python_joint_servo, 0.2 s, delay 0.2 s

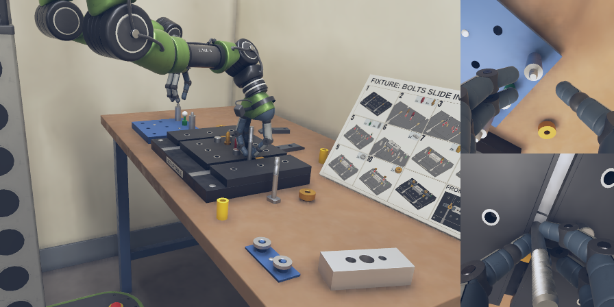R joints -18 -1 86 -37 -83 -96, 453 -163 71, -6 3 -100, -45 89 5, 0, tips 0 -10 144, 12 10 147, -12 0 143. L joints 14 -9 101 -16 -55 -155, 449 340 110, 0 0 -100, 83 56 0, 36, tips 0 27 146, 12 -26 147, -12 -26 147. Torso joints 795. Base. Camera -77 -1020 413, 45 83 -33, 88 -46 5
right.servo_j([-0.314, -0.014, 1.510, -0.651, -1.447, -1.677])
right.gripper.move(0.000)
right.move_thumb(0.000, -0.010, 0.144)
right.move_index(0.012, 0.010, 0.147)
right.move_middle(-0.012, 0.000, 0.143)
left.servo_j([0.252, -0.164, 1.767, -0.271, -0.952, -2.710])
left.gripper.move(0.036)
left.move_thumb(0.000, 0.027, 0.146)
left.move_index(0.012, -0.026, 0.147)
left.move_middle(-0.012, -0.026, 0.147)
torso.move(0.795)
base.move(0.000, 0.000, 0.000)

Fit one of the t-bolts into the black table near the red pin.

right.servo_j([-0.310, -0.002, 1.494, -0.652, -1.440, -1.677])
right.gripper.move(0.001)
right.move_thumb(0.000, -0.008, 0.143)
right.move_index(0.012, 0.005, 0.145)
right.move_middle(-0.012, -0.001, 0.143)
left.servo_j([0.252, -0.163, 1.766, -0.271, -0.952, -2.709])
left.move_index(0.012, -0.025, 0.147)
